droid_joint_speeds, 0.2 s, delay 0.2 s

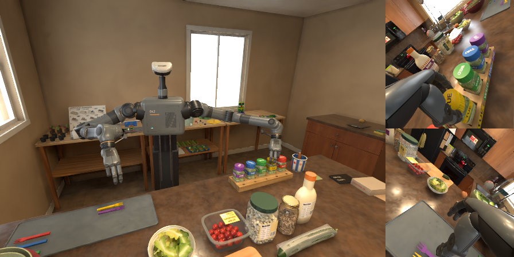R joints 17 68 -20 133 53 -70 34, 520 -216 204, 1 1 -100, 94 35 1, 70, tips 17 3 124, 27 90 125, 6 90 125, -13 40 67. L joints -35 67 42 79 105 -74 -62, 303 697 127, 1 0 -100, -92 39 -1, 48, tips 20 -13 124, 26 -78 125, 6 -78 124, -13 -42 56. Torso joints 782. Base. Camera 1322 38 701, -94 12 -32, 13 99 1

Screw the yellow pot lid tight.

[0.05, -0.02, -0.04, -0.02, -0.01, -0.02, 0.01, 0.27, 0.000, 0.000, 0.000, 0.000, 0.000, 0.000, 0.000, 0.000, 0.000, 0.000, 0.000, 0.000, 0.53, 0.25, -0.58, -0.57, 0.16, -0.38, -0.71, 0.69, -0.013, 0.005, 0.004, 0.000, 0.000, 0.000, 0.000, 0.000, 0.000, 0.000, 0.000, 0.000, -0.003, 0.000, 0.000, 0.00]
